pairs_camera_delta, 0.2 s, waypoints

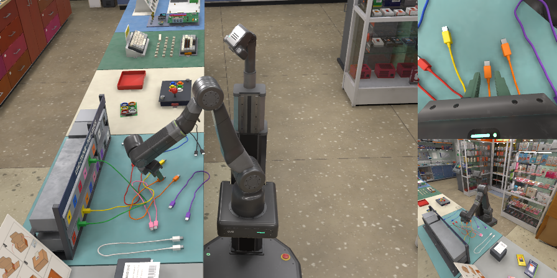R -218 157 1963, 32 58 75, 74 35 -58, 28. Base. Camera 1228, -3 -84 -54

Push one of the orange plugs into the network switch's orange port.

position x=+6 y=+10 z=+13 rotation rx=-0.6 ry=-0.5 rz=+0.2 | base forward=+0 left=+0 turn_left=+0.0
